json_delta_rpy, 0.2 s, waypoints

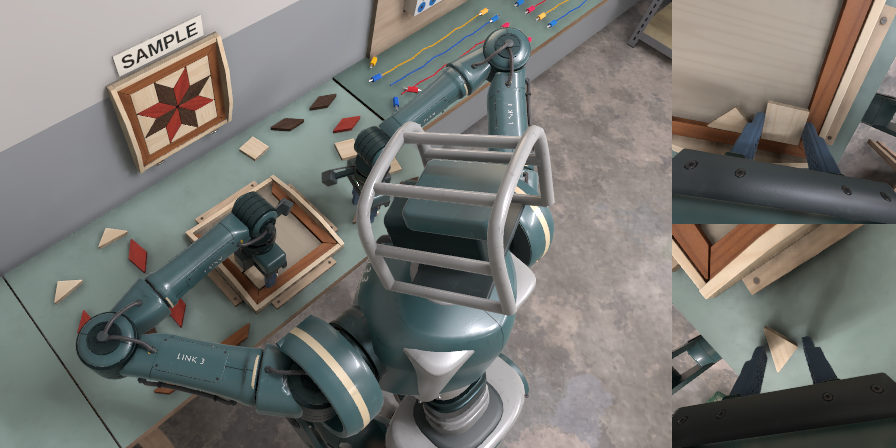R 310 -145 19, 0 0 -100, 96 -28 0, 46. L 331 122 27, 0 -1 -100, -100 -1 0, 48. Base. Camera -122 422 1051, 36 -40 -84, -67 -74 6

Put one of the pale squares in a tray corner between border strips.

{"right": {"position": {"x": 0.1, "y": -0.1, "z": 0.3}}, "left": {"position": {"x": -1.1, "y": 1.4, "z": -0.3}, "rotation": {"roll": 0.0, "pitch": 0.0, "yaw": -0.1}, "grip": 0.36}, "base": {"forward": -0.1, "left": 0.0, "turn_left": 0.0}}
